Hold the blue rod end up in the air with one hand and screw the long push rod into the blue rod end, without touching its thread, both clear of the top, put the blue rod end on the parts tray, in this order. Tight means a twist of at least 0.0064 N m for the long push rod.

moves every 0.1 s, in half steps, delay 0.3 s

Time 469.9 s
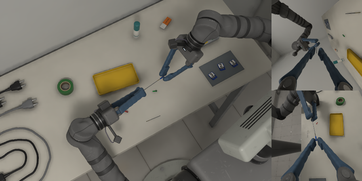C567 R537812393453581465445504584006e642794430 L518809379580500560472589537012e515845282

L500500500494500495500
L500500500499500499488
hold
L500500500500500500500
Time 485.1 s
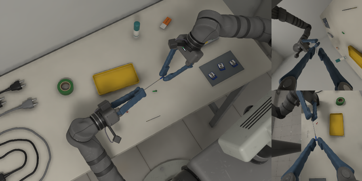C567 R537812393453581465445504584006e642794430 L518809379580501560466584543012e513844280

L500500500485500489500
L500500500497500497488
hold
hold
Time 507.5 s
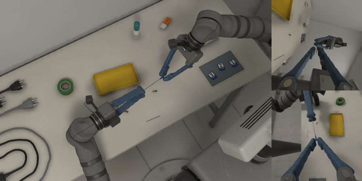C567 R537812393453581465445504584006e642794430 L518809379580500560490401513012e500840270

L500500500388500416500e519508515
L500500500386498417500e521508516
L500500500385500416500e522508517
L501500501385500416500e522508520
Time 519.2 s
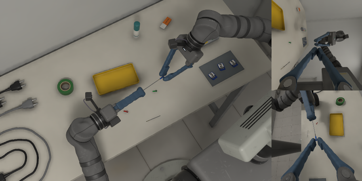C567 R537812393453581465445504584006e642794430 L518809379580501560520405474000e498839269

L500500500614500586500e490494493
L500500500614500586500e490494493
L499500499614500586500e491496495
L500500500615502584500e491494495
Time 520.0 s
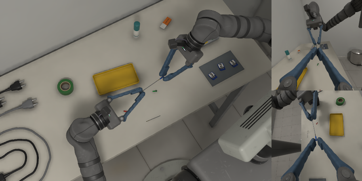C567 R537812393453581465445504584006e642794430 L518809379580501560554542427000e495838267

hold
hold
L500500500501500501500
hold
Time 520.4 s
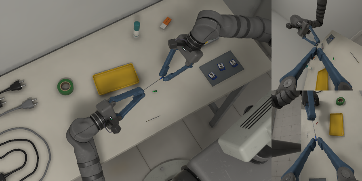C567 R537812393453581465445504584006e642794430 L518809379580501560528588462000e493837266

hold
L500500500519500515500
L500500500535500526500
L500500500535500526500
hold
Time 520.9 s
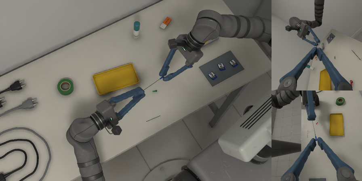C567 R537812393453581465445504584006e642794430 L518809379580501560523592468000e493837266

hold
hold
hold
L500500500500500500516
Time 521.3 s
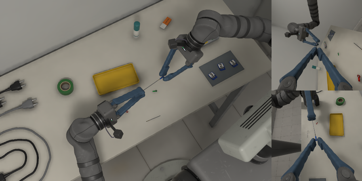C567 R537812393453581465445504584006e642794430 L518809379580501560511598484000e493837266

hold
hold
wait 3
L493500496
L485500489
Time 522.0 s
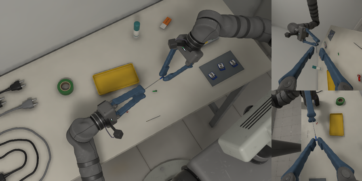C567 R537812393453581465445504584006e642794430 L518809379580501560511598485022e493836265

L473500482
L465500474
R489500506501502496500 L459498468494502495500e486490480
R470502513505504486500 L457494467484500488500
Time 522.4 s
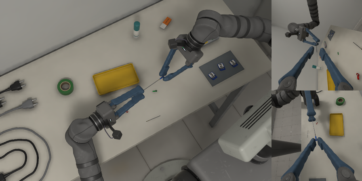C567 R537812393453581465445504584006e642794430 L517809378580501560511598485022e492836265

R439504526513508471500 L451488464469500478500
R409506539520514456500 L441482458454500467500
R387506549528518447500 L431478449444500458500
R377506554532520446500 L428476446441500455500
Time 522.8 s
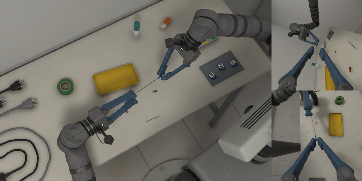C567 R536812394454582466446505584006e640793431 L511809373580501560513597482022e490834261

R377508554534520447500 L433478448445500459500
R384514552536520451500 L442482456454500464500e477476474
R403524545532518459500 L454484467463500472500
R434534532525514472500 L466488475472500477500
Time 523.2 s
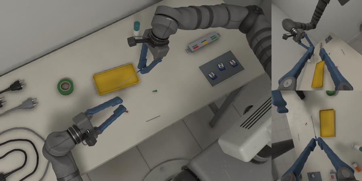C567 R516813402481596482457508590006e610777434 L499805364580501560535580451022e485830256

R461540519518508483500 L475492480478500483500
R484538509 L481494485484500488500
R493532502 L484496488488500492500
R499526501e500524497 L488496492491500492500
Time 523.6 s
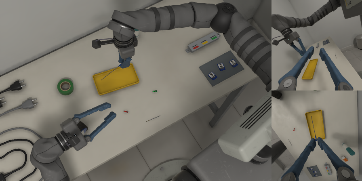C567 R501817409503600499467502594006e582761425 L491802359580501560547561436022e481826252

R500518500 L491496495
L496498496496500496500
R500504500
L500500500
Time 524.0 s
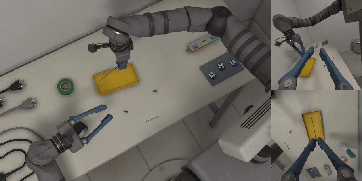C567 R499823410505600502467500595006e578763422 L488802357580501560550553432022e479824250

hold
hold
R500512500
R499524499500496500500
R499534499
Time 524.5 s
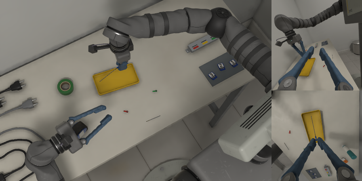C567 R499824410505600502467500595006e578764422 L488801356580501560551551431022e479824250

R500538497500494500500
R508538500
R517540502
R523542504
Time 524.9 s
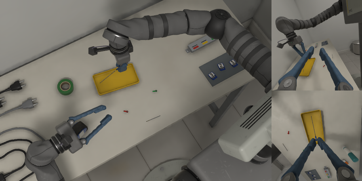C567 R499827410505600502466500594006e578766422 L488801356580501560551551431022e479824250

R526544504
R520542502
R517542502
R513538501
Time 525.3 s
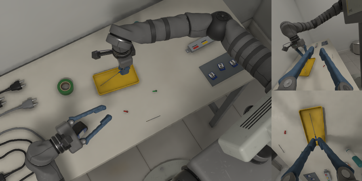C567 R502834410505600502464500593007e580770423 L488801356580501560551551431022e479824250

R508536500
R507530498
R504524498500500500512
hold
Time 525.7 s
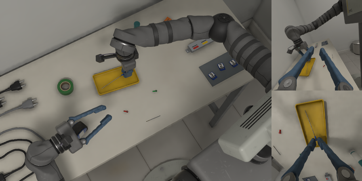C567 R505841410505600502464500593006e583775424 L488801356580501560551551431022e479824250

hold
R500502500
hold
hold
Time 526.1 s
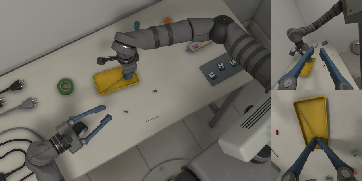C567 R505845410505600502465500594006e584777423 L488801356580501560551551431022e479824250

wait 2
R500480500e499494501
R501456499e500480506
R507424495e505460512
R518406489e511446518
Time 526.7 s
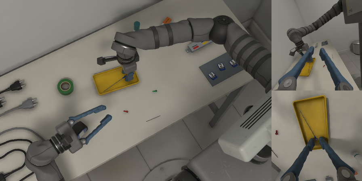C567 R505845410505600502465500593019e584777423 L488801356580501560551551431022e479824250

R536398478e521444524
R555404466
R568412457
R574420453
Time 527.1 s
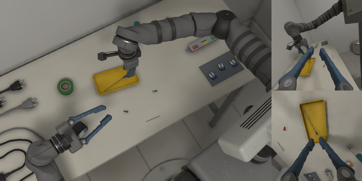C567 R507833409504600502464500593019e585772425 L488801356580501560551551431022e479824250

R567434458
R552450466
R531470480
hold
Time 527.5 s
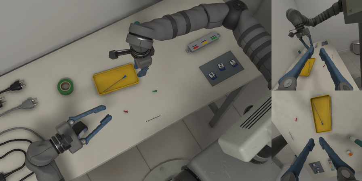C567 R516819403504600502464499593019e592764430 L488801356580501560551551431022e479824250

hold
hold
hold
hold
